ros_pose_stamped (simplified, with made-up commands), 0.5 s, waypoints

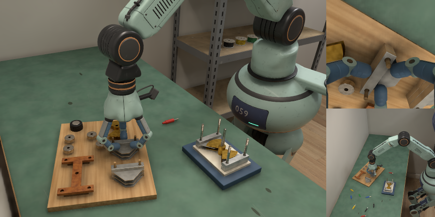R 553 -28 36, 3 4 -100, 53 85 5, 28, tips 0 -22 133, 19 11 133, -19 11 133. Base. Camera 890 457 497, -59 -62 -52, -74 67 3
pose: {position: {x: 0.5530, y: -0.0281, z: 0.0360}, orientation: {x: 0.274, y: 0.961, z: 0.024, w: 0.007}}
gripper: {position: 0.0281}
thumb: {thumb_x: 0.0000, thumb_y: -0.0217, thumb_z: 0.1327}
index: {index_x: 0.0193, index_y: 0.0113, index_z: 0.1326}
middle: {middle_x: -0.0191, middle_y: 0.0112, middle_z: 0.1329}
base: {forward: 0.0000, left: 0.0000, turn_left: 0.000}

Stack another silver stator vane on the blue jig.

pose: {position: {x: 0.5530, y: -0.0281, z: 0.0351}, orientation: {x: 0.274, y: 0.961, z: 0.024, w: 0.006}}
gripper: {position: 0.0165}
thumb: {thumb_x: 0.0000, thumb_y: -0.0212, thumb_z: 0.1327}
index: {index_x: 0.0140, index_y: 0.0081, index_z: 0.1323}
middle: {middle_x: -0.0101, middle_y: 0.0061, middle_z: 0.1330}
base: {forward: -0.0001, left: 0.0002, turn_left: 0.000}
